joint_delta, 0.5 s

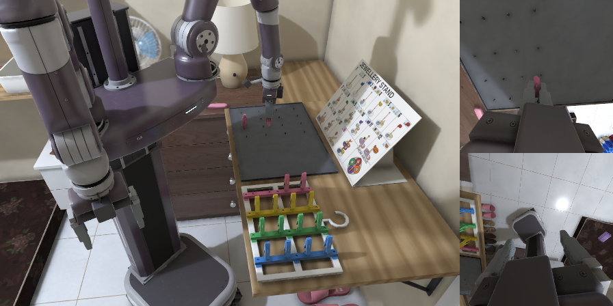R joints 20 24 0 148 1 7 -2, 280 -269 271, 1 0 -100, -34 -94 0, 94. L joints 80 23 70 76 -2 10 -48, 112 490 105, -1 1 -100, 50 -86 -1, 11. Torso joints 886. Base. Camera 743 -407 802, -53 56 -63, 74 67 -3

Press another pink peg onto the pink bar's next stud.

R501500500500504501496500 L325443525582508450450489 B500500500
